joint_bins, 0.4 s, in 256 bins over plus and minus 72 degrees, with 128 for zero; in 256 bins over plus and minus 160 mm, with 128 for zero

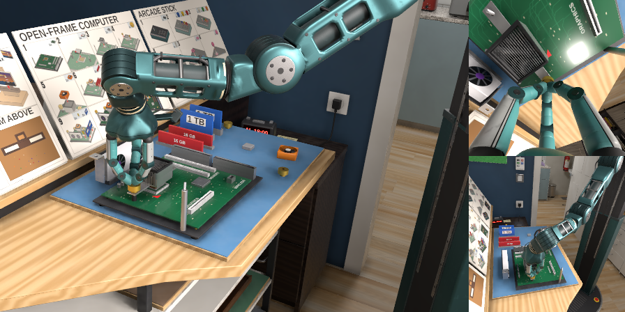R joints -10 46 48 -39 -102 -81, 600 21 86, -1 0 -100, 9 100 0, 0, tips 0 -7 152, 6 3 153, -6 3 153. Torso joints 750. Base. Camera 479 946 563, -8 -91 -41, -100 5 7

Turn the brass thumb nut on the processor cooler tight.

128 130 124 128 130 129 24 128 128 128 128 128 128 128 128 128 128 128 128 128
